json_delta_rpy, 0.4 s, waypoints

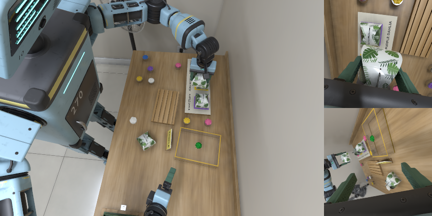R 471 -242 987, 17 80 -57, -11 -56 -82, 100. L 542 262 966, 0 0 -100, -100 5 0, 70. Base. Camera 482 -328 1735, -11 46 -88, 98 18 -3

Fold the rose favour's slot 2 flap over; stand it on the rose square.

{"right": {"position": {"x": 0.2, "y": 0.4, "z": 0.3}, "rotation": {"roll": -0.1, "pitch": 0.1, "yaw": 0.0}}, "left": {"position": {"x": 7.3, "y": 98.6, "z": -21.0}, "rotation": {"roll": -0.1, "pitch": 0.1, "yaw": 3.7}, "grip": 0.61}, "base": {"forward": 0.1, "left": -0.1, "turn_left": 0.0}}
